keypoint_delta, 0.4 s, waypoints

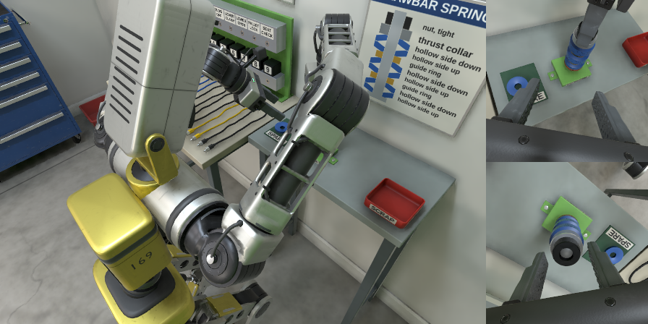R 183 508 678, 0 100 0, -100 0 -1, 52. L 55 500 677, 70 70 10, 13 0 -99, 68. Base. Camera 676, -5 72 69, 100 7 0

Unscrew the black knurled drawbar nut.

R501507499447500500551500501 L500500500 B500500500
